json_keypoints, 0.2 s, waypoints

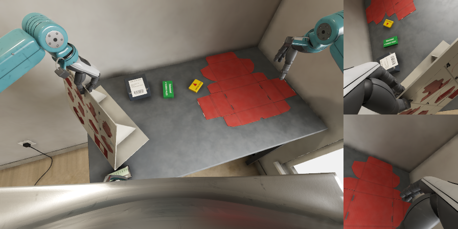R 525 -425 1169, -11 3 -99, 95 -29 -12, 94, tips 15 -8 124, 21 101 126, 4 101 125. L 458 288 1150, -23 45 -86, -60 64 49, 0, tips 15 -39 124, 21 -52 126, 4 -53 125. Base. Camera 82 -2 1606, 50 -2 -86, -4 -100 0
{"right": {"points": [538.2, -429.1, 1288.6, 470.8, -408.7, 1176.0, 578.8, -441.3, 1162.8], "thumb": [14.8, -7.6, 124.4], "index": [21.1, 100.8, 125.5], "middle": [4.1, 101.2, 125.3]}, "left": {"points": [485.4, 234.7, 1253.8, 451.6, 294.8, 1155.1, 463.6, 282.0, 1145.3], "thumb": [14.8, -39.0, 124.0], "index": [21.1, -51.5, 125.7], "middle": [4.0, -52.6, 124.7]}, "base": [0.0, 0.0, 0.000]}

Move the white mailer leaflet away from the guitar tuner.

{"right": {"points": [537.5, -428.9, 1288.7, 471.0, -408.8, 1175.7, 578.3, -441.0, 1163.1], "thumb": [14.9, -7.1, 124.8], "index": [20.9, 101.0, 125.8], "middle": [4.1, 100.2, 125.0]}, "left": {"points": [507.5, 258.3, 1249.2, 488.5, 324.9, 1150.7, 497.3, 309.6, 1140.8], "thumb": [17.5, -58.2, 117.0], "index": [20.0, -39.2, 120.7], "middle": [4.4, -48.3, 122.1]}, "base": [0.1, -0.2, 0.000]}
